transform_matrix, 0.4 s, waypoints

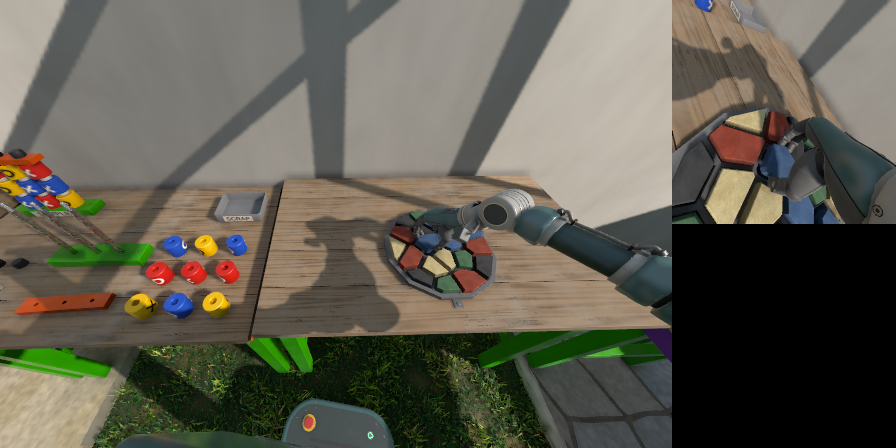R 559 -190 45, 0 0 -100, 71 71 0, 43, tips 15 17 124, 24 76 126, 6 74 125, -10 43 56, -22 42 51. Base. Camera 131 8 551, 66 10 -74, 15 -99 0
matrix: -0.707 0.708 -0.004 0.559 0.708 0.707 0.000 -0.190 0.003 -0.003 -1.000 0.045; gripper: 0.043; thumb: 0.015 0.017 0.124; index: 0.024 0.076 0.126; middle: 0.006 0.074 0.125; ring: -0.010 0.043 0.056; little: -0.022 0.042 0.051
base: 0.000 0.000 0.000

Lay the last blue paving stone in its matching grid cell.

matrix: -0.706 0.708 -0.003 0.560 0.708 0.706 0.000 -0.190 0.002 -0.002 -1.000 0.038; gripper: 0.030; thumb: 0.015 0.017 0.125; index: 0.024 0.075 0.126; middle: 0.006 0.073 0.125; little: -0.021 0.041 0.051
